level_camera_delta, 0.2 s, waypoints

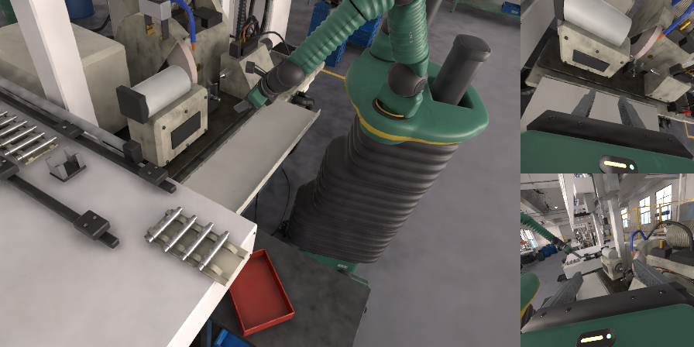R 324 500 1561, -76 7 -65, -65 -2 76, 110. L 20 616 939, -42 74 52, 50 -29 81, 50. Base. Camera 1878, 8 70 71, 99 -12 0

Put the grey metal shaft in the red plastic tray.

R500500500500500500500 L483512552493499501500 B500500500
